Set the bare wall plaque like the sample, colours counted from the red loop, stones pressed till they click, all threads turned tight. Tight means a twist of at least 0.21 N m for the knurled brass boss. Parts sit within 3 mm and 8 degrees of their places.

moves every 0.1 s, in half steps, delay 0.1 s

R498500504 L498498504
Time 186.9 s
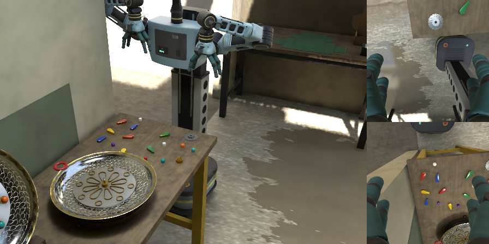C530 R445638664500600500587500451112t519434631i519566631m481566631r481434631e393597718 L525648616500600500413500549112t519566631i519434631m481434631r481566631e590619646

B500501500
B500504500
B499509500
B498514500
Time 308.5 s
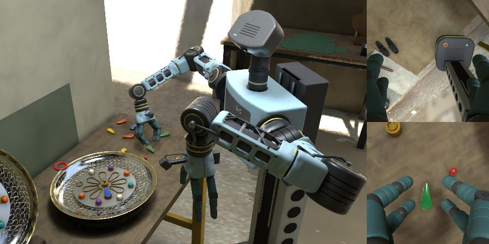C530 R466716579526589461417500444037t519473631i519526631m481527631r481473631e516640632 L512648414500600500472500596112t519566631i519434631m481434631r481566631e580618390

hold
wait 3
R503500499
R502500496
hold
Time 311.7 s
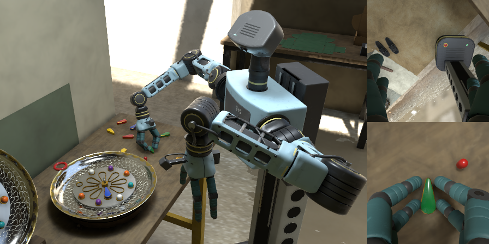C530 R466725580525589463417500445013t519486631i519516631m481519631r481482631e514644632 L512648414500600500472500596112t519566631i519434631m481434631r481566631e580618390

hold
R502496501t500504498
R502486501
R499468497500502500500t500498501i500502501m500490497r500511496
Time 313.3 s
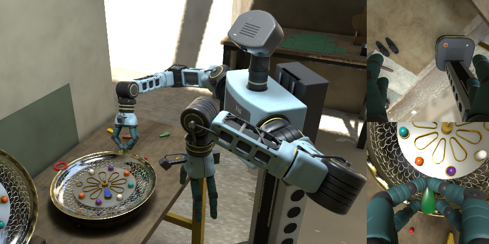C530 R445695532494590456401501517000t519493628i519507627m481518631r481483631e497656618 L512648414500600500472500596112t519566631i519434631m481434631r481566631e580618390

R455550388498544504500
R472558426498530504500
R486548460
R496532483499508502500
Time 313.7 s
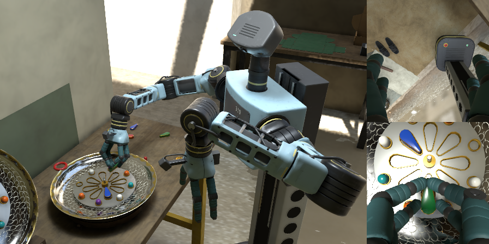C530 R437702515483589458408501539000t519493628i519507627m481518631r481483631e487664603 L512648414500600500472500596112t519566631i519434631m481434631r481566631e580618390

R500518496
hold
hold
hold
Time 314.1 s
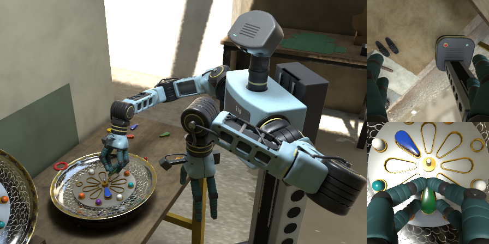C530 R437705513482589459409500541000t519493628i519507627m481518631r481483631e487666601 L512648414500600500472500596112t519566631i519434631m481434631r481566631e580618390

hold
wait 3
R502498505
hold
hold
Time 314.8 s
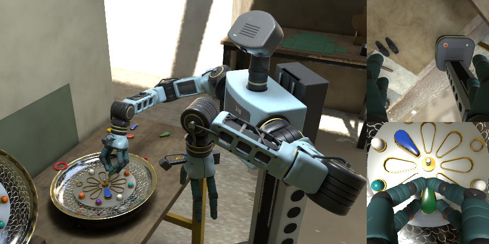C530 R437705514482589459409500541000t519493628i519507627m481518631r481483631e487666601 L512648414500600500472500596112t519566631i519434631m481434631r481566631e580618390

R502500501
hold
hold
R502510501
R503520499499502502500
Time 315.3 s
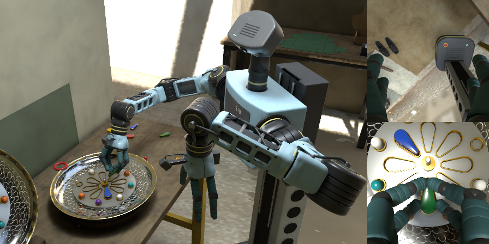C530 R437705514482589459409500541000t519493628i519507627m481518631r481483631e487666601 L512648414500600500472500596112t519566631i519434631m481434631r481566631e580618390

R503524499
R503522499
R502516501
R502512501
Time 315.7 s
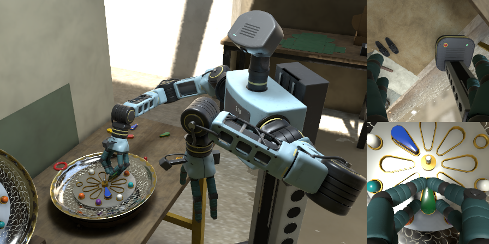C530 R437709513481589459409500542000t519493628i519507627m481518631r481483631e487667601 L512648414500600500472500596112t519566631i519434631m481434631r481566631e580618390

hold
hold
hold
hold
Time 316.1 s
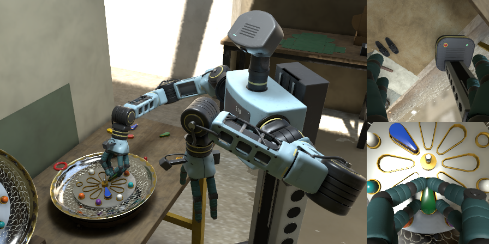C530 R437710513481589459409500542000t519493628i519507627m481518631r481483631e488667601 L512648414500600500472500596112t519566631i519434631m481434631r481566631e580618390

Rt500499500i500500501m500488495r500513495
Rt500492502i500507502m500495498r500504498
Rt500485503i500516504m500504500r500495500
Rt500484503i500518504m500507501r500491500
Rm500508500r500491500
Rm500506501r500492500
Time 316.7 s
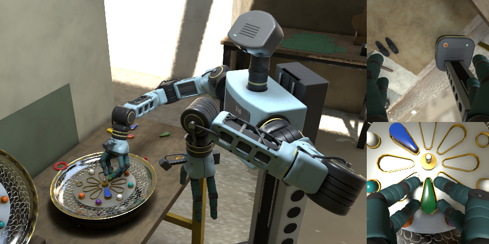C530 R437710513481589459409500542022t519480630i519518630m481521631r481480631e488667601 L512648414500600500472500596112t519566631i519434631m481434631r481566631e580618390

Ri500503500m500503500
Rr500499500
Rr500501500
hold
Rm500499500
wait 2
R501482503t500499500i500501500m500501500r500499500
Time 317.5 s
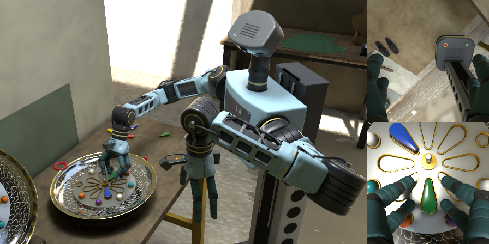C530 R437710513481589459409500542034t519475631i519525631m481526631r481474631e488667601 L512648414500600500472500596112t519566631i519434631m481434631r481566631e580618390

R501466507
R501444535500502500500
R501432572t500499500i500501500
R502438616503504499500
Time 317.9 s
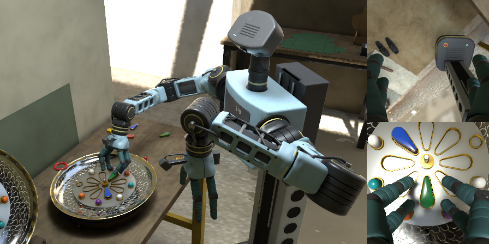C530 R437705516481589459409500542036t519474631i519526631m481526631r481473631e487666602 L512648414500600500472500596112t519566631i519434631m481434631r481566631e580618390

R502454646503504499500e557440597
R502476668503504499500
R503494676503506499500
R502508678501506498500
